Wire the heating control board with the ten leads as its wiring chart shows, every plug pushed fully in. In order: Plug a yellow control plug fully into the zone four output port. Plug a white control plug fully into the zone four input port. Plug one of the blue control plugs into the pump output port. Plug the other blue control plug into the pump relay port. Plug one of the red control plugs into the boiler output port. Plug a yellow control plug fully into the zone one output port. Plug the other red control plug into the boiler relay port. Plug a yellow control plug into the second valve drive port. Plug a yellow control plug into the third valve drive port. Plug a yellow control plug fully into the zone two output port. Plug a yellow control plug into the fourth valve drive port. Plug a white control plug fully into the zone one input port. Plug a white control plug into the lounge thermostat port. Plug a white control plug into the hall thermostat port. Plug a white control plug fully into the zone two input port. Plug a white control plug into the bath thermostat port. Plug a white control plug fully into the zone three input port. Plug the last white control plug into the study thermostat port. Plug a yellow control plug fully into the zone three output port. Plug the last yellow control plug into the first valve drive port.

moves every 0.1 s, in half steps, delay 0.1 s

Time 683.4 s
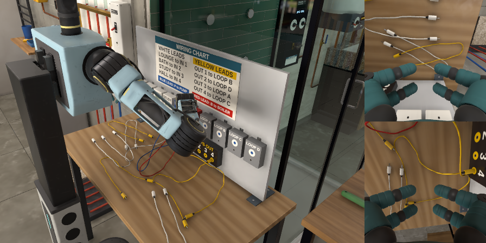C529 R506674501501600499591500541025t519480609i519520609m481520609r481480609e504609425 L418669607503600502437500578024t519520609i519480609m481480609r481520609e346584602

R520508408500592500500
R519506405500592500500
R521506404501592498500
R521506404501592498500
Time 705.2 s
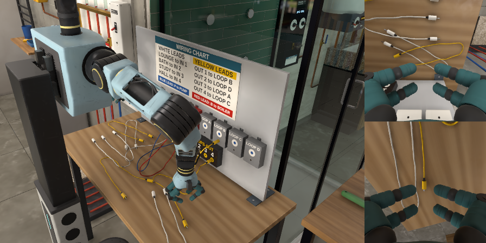C529 R505697452498600502596501529024t519480609i519520609m481520609r481480609e498584401 L418669607503600502437500578024t519520609i519480609m481480609r481520609e346585602

R493566497
R497534500
R497516500
hold
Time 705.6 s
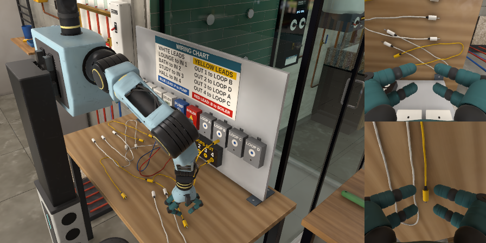C529 R504710452498600502596501529024t519480609i519520609m481520609r481480609e497594404 L418669607503600502437500578024t519520609i519480609m481480609r481520609e346585602

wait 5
R500498500
hold
hold
hold
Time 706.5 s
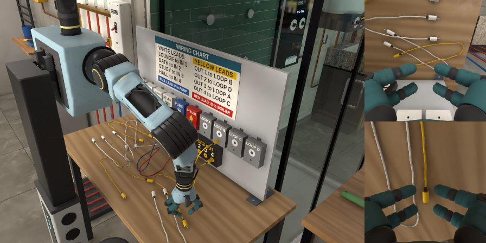C529 R504710452499600502596501529024t519480609i519520609m481520609r481480609e497595404 L418669607503600502437500578024t519520609i519480609m481480609r481520609e346585602

R497508500
R497518500
R496536502500500497500
R498548503
R498554503
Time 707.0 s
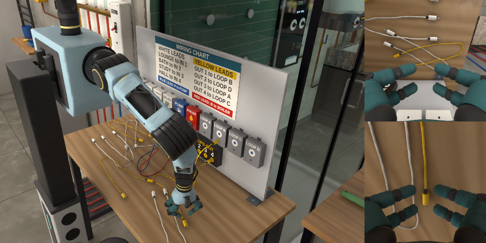C529 R504713452499600502596500529024t519480609i519520609m481520609r481480609e497597405 L418669607503600502437500578024t519520609i519480609m481480609r481520609e346585602

R499550502
R498538499
R498524499
R498512499
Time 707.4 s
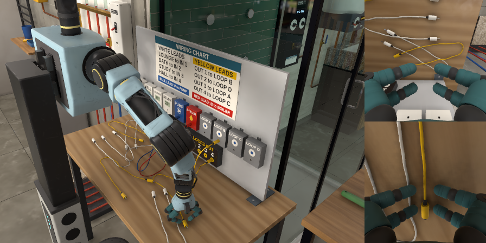C529 R504721453500600502596500529024t519480609i519520609m481520609r481480609e495604408 L418669607503600502437500578024t519520609i519480609m481480609r481520609e346585602

hold
hold
R498504499r500499501
Rm500500501
hold
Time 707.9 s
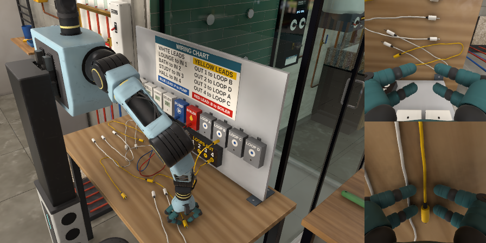C529 R504722453500600502596499529024t519480609i519520609m481520609r481480608e495605408 L418669607503600502437500578024t519520609i519480609m481480609r481520609e346585602

Rt500505500i500495500m500496501r500504501
hold
Rt500505500i500495500m500496500
Rt500505500i500495500m500496500r500504500
Rt500505500i500495500m500496501r500504501
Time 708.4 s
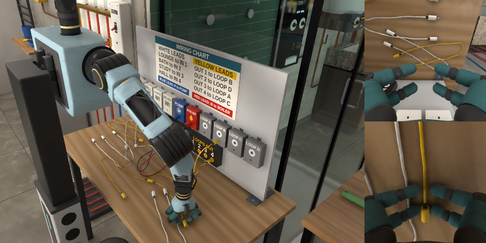C529 R504722453500600502596499529014t519485609i519515609m481516608r481484608e495605408 L418669607503600502437500578024t519520609i519480609m481480609r481520609e346585602

Rt500505500i500495500m500496501r500504501
Rt500504500i500495500m500501501r500499501
Rt500505501i500495501
Rt500505501i500495501
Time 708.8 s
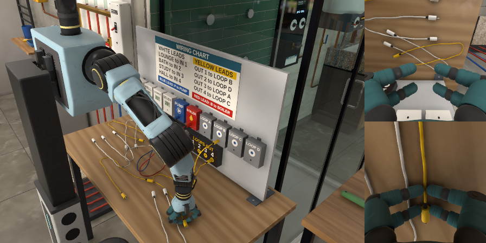C529 R504722453500600501596499529002t519491609i519509609m481514608r481487608e495605408 L418669607503600502437500578024t519520609i519480609m481480609r481520609e346585602

Rt500505500i500495500
Rt500505500i500495500
Rt500503497i500495496m500495498r500505498
Rt500508492i500487489m500487491r500513491
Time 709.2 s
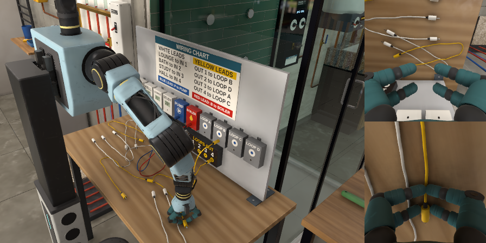C529 R504722453500600502596499529000t519494610i519508610m481515609r481485609e495604408 L418669607503600502437500578024t519520609i519480609m481480609r481520609e346585602

Rt500512487i500481481m500481484r500519484
Rt500513488i500480481m500481484r500518484
Rm500482485
hold
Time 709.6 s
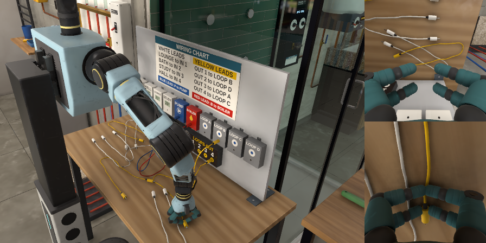C529 R504722453500600502596499529000t519495608i519506608m481511607r481489607e495605408 L418669607503600502437500578024t519520609i519480609m481480609r481520609e346585602

hold
R497488498498500499500
R498472499496498499500
R502438501493496499500m500483485
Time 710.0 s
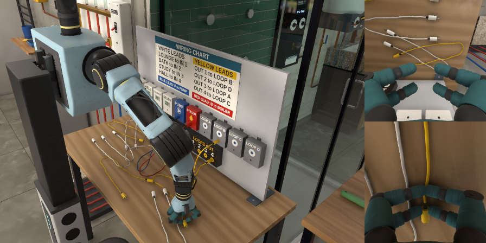C529 R504722453500600501596499529000t519495608i519506608m481511607r481489607e495605408 L418669607503600502437500578024t519520609i519480609m481480609r481520609e346585602

R506406505490490497500
R515376517491474498500
R526356528494458498500
R534350540497440500500
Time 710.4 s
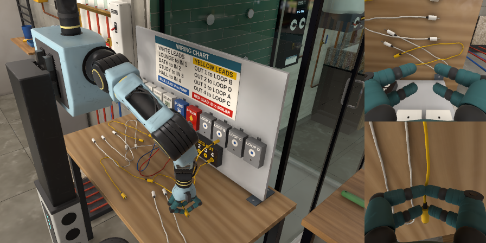C529 R505707454502600497593499537000t519495608i519506608m481511607r481489607e497597405 L418669607503600502437500578024t519520609i519480609m481480609r481520609e346585602

R541354545499430502500
R545380549499420502500
R551410551500414500500
R554442551500410500500
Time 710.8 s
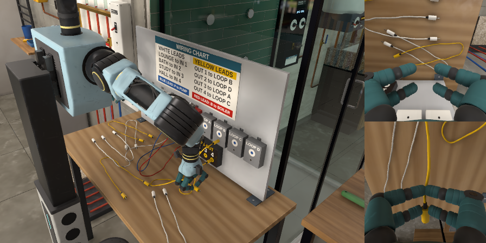C529 R512685461503600497573500568000t519495608i519506608m481511607r481489607e499584403 L418669607503600502437500578024t519520609i519480609m481480609r481520609e346585602

R556462552500408500500
R556474552500408500500
R554478551500408500500
R555480549500408500500
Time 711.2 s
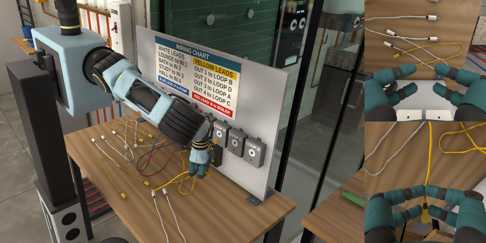C529 R521679469504600499531500595000t519495608i519506608m481511607r481489607e501586405 L418669607503600502437500578024t519520609i519480609m481480609r481520609e346585602

R555480549500408500500
R555480549500408500500
R554480551500408500500e523524542
R552480550500408500500
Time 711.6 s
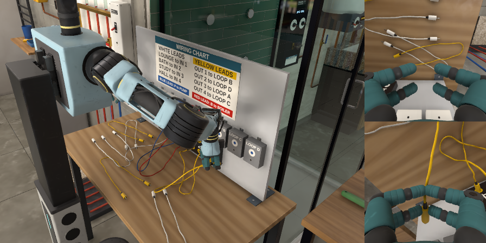C529 R530676478503600500481500598000t519495608i519506608m481511607r481489607e504591410 L418669607503600502437500578024t519520609i519480609m481480609r481520609e346585602

R554484548502412501500
R552494547500436503500
R550504543499462502500
R539510534
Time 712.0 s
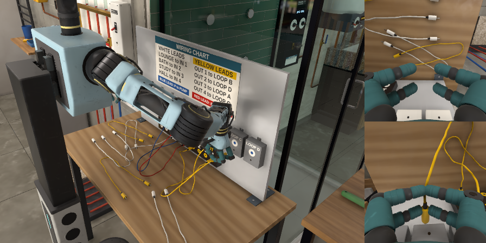C529 R539674486501600502441499580000t519495608i519506608m481511607r481489607e507595417 L418669607503600502437500578024t519520609i519480609m481480609r481520609e346585602

R528508522i500482482
R514504511500500500500
hold
hold
